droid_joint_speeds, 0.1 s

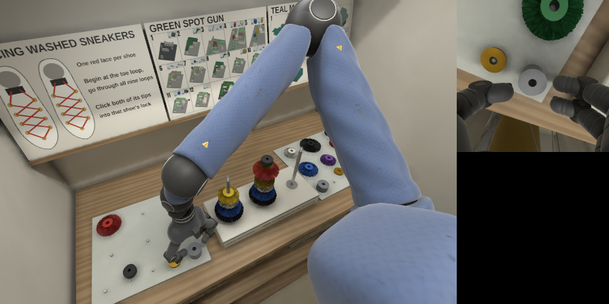R joints 130 14 -109 132 -59 24 -73, 477 53 858, 0 -1 -100, 19 -98 1, 46, tips 0 -35 159, 15 33 160, -15 33 160. Torso joints 447. Base. Camera 152 131 1542, 61 -41 -68, -57 -82 -2

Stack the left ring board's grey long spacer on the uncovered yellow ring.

[-0.12, -0.05, -0.06, 0.03, 0.01, -0.16, 0.03, 0.70, 0.000, 0.000, 0.000, 0.000, 0.000, 0.000, 0.000, 0.000, 0.000, 0.000, 0.000, 0.000, 0.00]
